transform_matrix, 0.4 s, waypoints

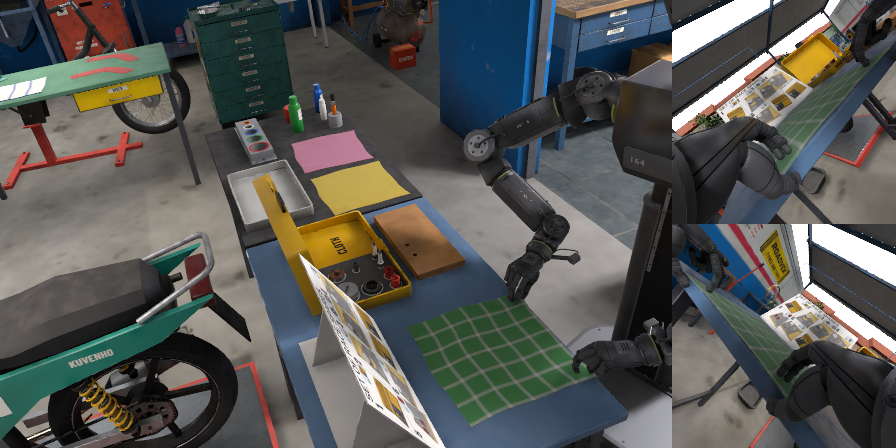R 416 -144 0, 51 6 -86, 85 10 52, 29, tips 13 20 104, 20 62 105, 5 62 105, -9 33 56, -18 33 50. L 498 89 1, 39 -35 -85, -64 56 -53, 25, tips 14 -22 103, 19 -59 104, 5 -59 104, -8 -34 53, -17 -33 47. Base. Camera 1314 458 993, -45 -69 -57, -79 61 -12
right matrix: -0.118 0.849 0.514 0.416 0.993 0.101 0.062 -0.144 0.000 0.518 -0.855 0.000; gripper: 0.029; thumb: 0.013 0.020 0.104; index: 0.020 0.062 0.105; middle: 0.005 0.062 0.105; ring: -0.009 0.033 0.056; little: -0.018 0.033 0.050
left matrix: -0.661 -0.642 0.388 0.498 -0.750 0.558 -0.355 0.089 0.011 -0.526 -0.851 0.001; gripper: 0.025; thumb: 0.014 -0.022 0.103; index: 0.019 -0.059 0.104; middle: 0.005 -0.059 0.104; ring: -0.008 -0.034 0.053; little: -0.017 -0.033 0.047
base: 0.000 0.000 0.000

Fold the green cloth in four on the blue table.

right matrix: -0.119 0.670 0.732 0.409 0.993 0.081 0.087 -0.139 -0.001 0.738 -0.675 -0.003; gripper: 0.020; thumb: 0.013 0.025 0.104; index: 0.020 0.055 0.105; middle: 0.005 0.056 0.105; ring: -0.009 0.034 0.056; little: -0.018 0.033 0.051
left matrix: -0.654 -0.512 0.557 0.490 -0.757 0.443 -0.481 0.094 0.000 -0.736 -0.677 -0.006; gripper: 0.019; thumb: 0.014 -0.026 0.102; index: 0.019 -0.057 0.105; middle: 0.005 -0.058 0.104; ring: -0.008 -0.035 0.050; little: -0.017 -0.033 0.045
